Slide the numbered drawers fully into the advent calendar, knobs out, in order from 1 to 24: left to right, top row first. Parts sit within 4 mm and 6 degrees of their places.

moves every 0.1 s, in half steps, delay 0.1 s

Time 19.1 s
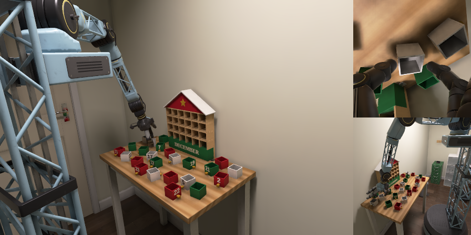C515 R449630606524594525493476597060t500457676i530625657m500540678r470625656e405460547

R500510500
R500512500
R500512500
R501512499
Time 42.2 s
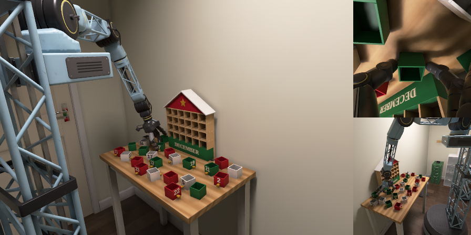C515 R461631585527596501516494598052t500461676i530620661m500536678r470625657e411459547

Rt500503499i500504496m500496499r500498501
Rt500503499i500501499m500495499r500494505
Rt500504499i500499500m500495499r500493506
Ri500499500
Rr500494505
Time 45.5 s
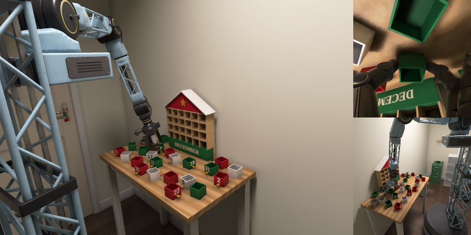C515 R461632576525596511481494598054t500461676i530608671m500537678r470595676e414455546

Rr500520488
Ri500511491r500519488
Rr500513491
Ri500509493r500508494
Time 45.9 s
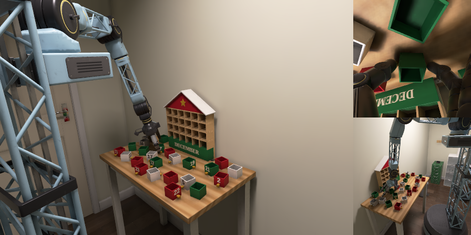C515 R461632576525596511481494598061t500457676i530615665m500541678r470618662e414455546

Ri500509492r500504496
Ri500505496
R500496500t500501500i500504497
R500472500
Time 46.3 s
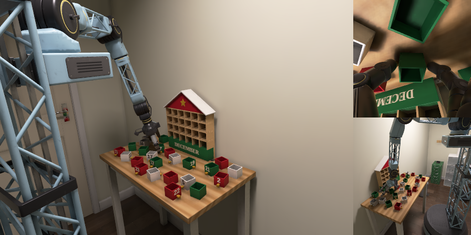C515 R461632576525596511481494598061t500457676i530623658m500541678r470623658e414455546

R500446503
R491430519503508500500r500501500
R479436538503520500500
R460456569506534500500
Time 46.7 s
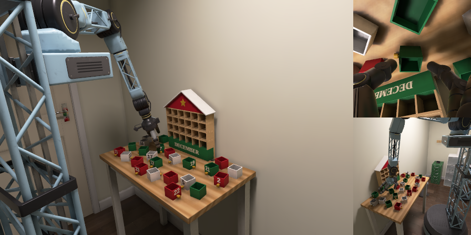C515 R460621578525596511484493598060t500457676i530623658m500541678r470625656e411444545

R448476591507546501500
R440490606510554501500
R439496610510556498500
R439500610511554497500
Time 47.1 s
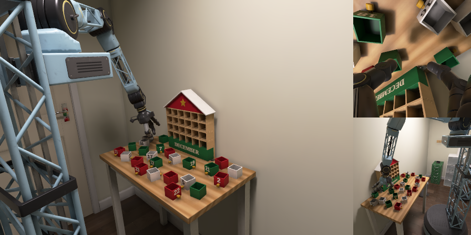C515 R450616597528596507518487598060t500457676i530623658m500541678r470625657e398450546

R438498609510554495500
R443498603510550495500
R447498595510546495500
R456500580508540494500
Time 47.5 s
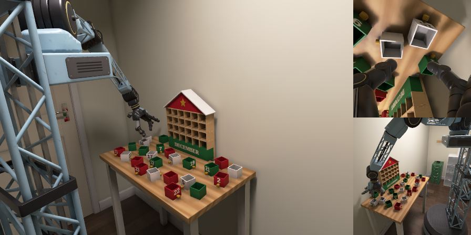C515 R438616619532595502553481583060t500457676i530623658m500541678r470625657e386468545

R464500565507532495500
R480500539506518497500
R494498516
hold
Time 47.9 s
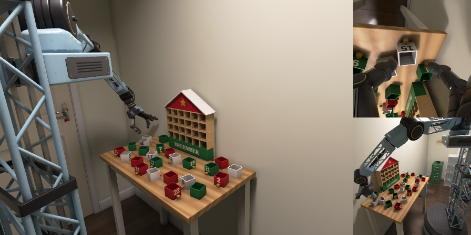C515 R431616631535594498567476570060t500457676i530623658m500541678r470625657e385479544

hold
R500500500500500500500
R500500500
R501502499
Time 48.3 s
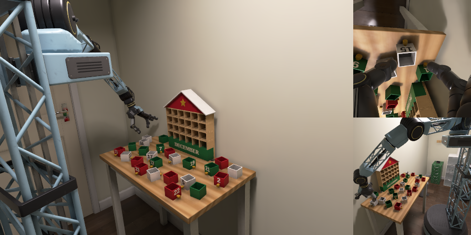C515 R431616631535594499567476570060t500457676i530623658m500541678r470625657e385479544

R503506497
R504508496
R507510495
R507510495
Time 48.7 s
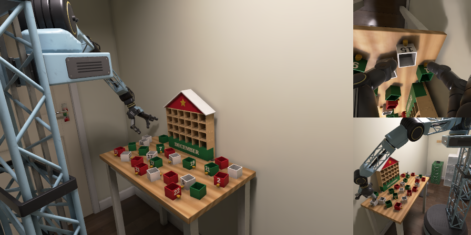C515 R432617631535594499567476570060t500457676i530623658m500541678r470625657e385480544

R505510494
R504510496
R504510496
R506510497
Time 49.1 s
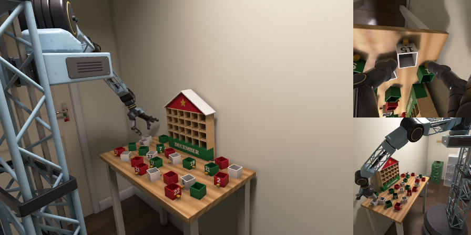C515 R433619630535594499567476570060t500457676i530623658m500541678r470625657e386481544

R504510498
R503510497
R501510499
R501512499
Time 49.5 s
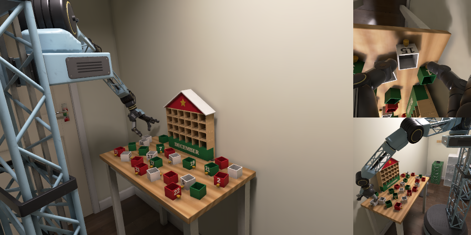C515 R433621629535594499567476570060t500457676i530623658m500541678r470625657e387483544

R503512497
R503512497
R501510499
R501512499
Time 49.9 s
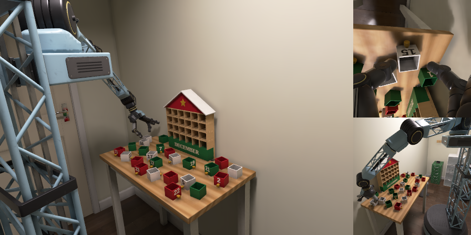C515 R434624629535594499567476570060t500457676i530623658m500541678r470625657e388485543

R501512499
R501512499
R500510500
R500512500
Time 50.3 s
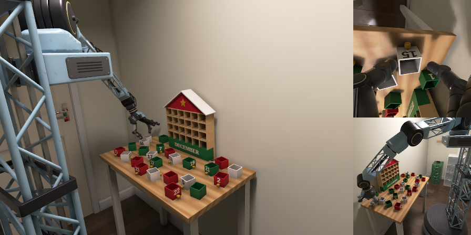C515 R434626629535594499567476570060t500457676i530623658m500541678r470625657e388488543

R500512500
R500512500
R500510500
R501512499
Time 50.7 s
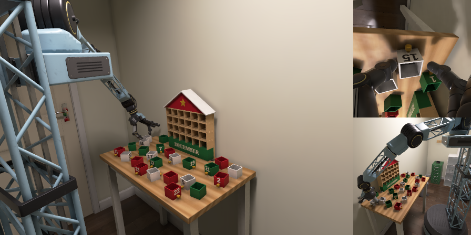C515 R434629629535594499567476570060t500457676i530623658m500541678r470625657e389491543

R501512499
R500512500
R500510500
R500510500
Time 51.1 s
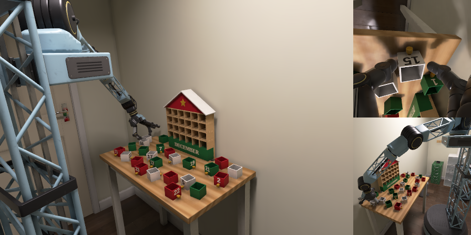C515 R434631629535594499567476570060t500457676i530623658m500541678r470625657e390493542

R501510499
hold
hold
hold
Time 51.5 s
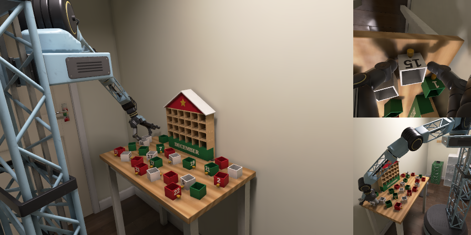C515 R434633629535594499567476570060t500457676i530623658m500541678r470625657e391495542

hold
Rt500503500m500497500
Rt500505500m500495500
Rt500505500
Rt500505500m500495500
Rt500505500m500495500
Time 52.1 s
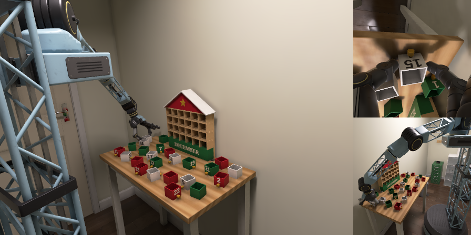C515 R434633629535594499567476570050t500462676i530623658m500536678r470625657e391495542

Rt500501500m500499500
Rt500503499i500499501m500496499r500498502
Ri500497503r500495504
Rt500504499i500495504m500494499r500494505
Ri500495504m500495499r500495504
Rr500494505
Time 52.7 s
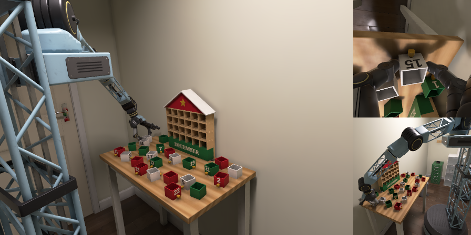C515 R434633629535594499567476570049t500463676i530619662m500535678r470620661e391495542

Ri500495503r500494504
hold
R500488500t500505499i500494504m500492499r500497502
R500460500t500506499i500492505m500491498r500492505
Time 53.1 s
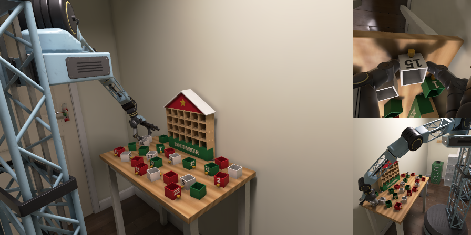C515 R434633629535594499567476570049t500463676i530614665m500535678r470613666e390494542

R501428499i500492505r500492505
R503410494500498500500t500507499i500492505m500491498r500492505
R509416478500494500500i500492505r500492505
R522442452499486501500i500492504r500492505
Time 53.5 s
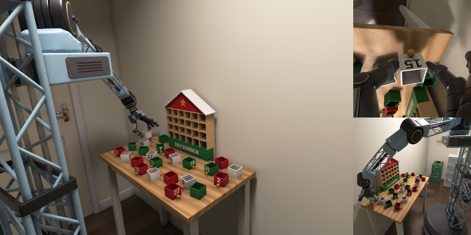C515 R434619628535594500566475571047t500463676i530605671m500534678r470605671e385475544

R533468432497478500500i500491504e482410502
R541484418497474500500
R544492405499470499500
R551498392499466499500
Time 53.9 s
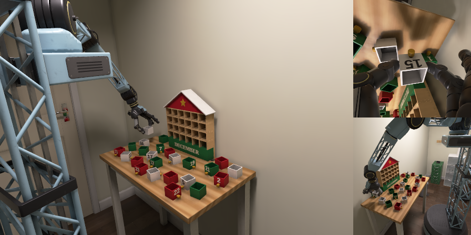C515 R441612614534594505554476581047t500464676i530596675m500534678r470598675e384456544

R556500383497462500500
R562500377499462501500
R563502376499462501500
R562502375500460500500
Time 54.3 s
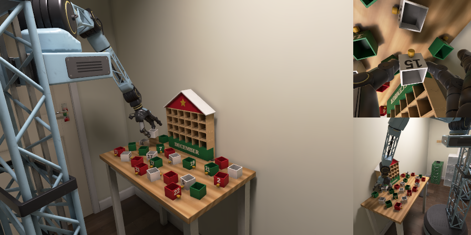C515 R453612589532594514530476592047t500464676i530595675m500534678r470598676e397442544

R560502376500460500500
R562502375499460501500
R563502376497460500500
R565504374497460500500e590502494
